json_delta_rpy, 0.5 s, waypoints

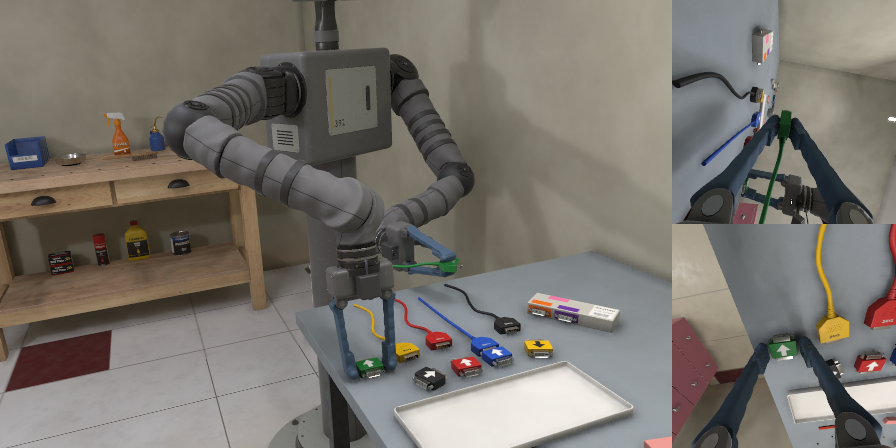R 585 -473 18, 16 -7 -98, 42 91 0, 49. L 529 -187 86, 98 -17 0, 0 0 100, 14. Camera 1143 -1040 492, -70 65 -29, 69 72 -6

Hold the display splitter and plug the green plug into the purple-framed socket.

{"right": {"position": {"x": 9.7, "y": 18.2, "z": 37.1}, "rotation": {"roll": -0.1, "pitch": -0.8, "yaw": 1.5}, "grip": 0.42}, "left": {"position": {"x": 0.4, "y": 0.1, "z": 0.1}, "grip": 0.00}}
